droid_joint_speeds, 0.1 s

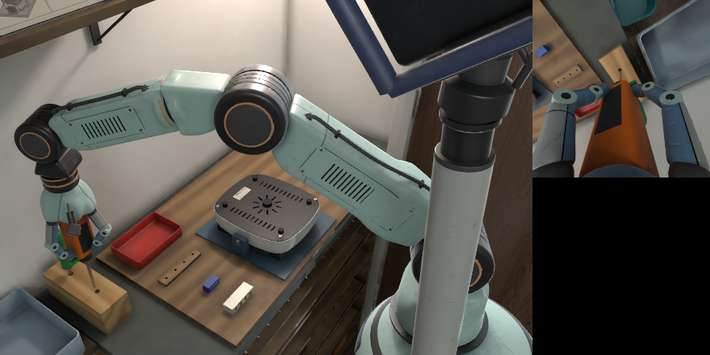R joints -26 44 59 -2 71 -4, 576 276 214, 1 1 -100, 86 50 2, 38, tips 0 -27 145, 20 12 145, -26 16 145. Torso joints 299. Base. Camera -98 617 892, 45 -65 -61, -82 -57 0

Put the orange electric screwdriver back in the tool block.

[0.03, 0.04, 0.12, 0.00, -0.16, -0.02, 0.83, 0.000, 0.000, 0.000, 0.000, 0.000, 0.000, 0.000, 0.000, 0.000, 0.000, 0.000, 0.000, 0.00]
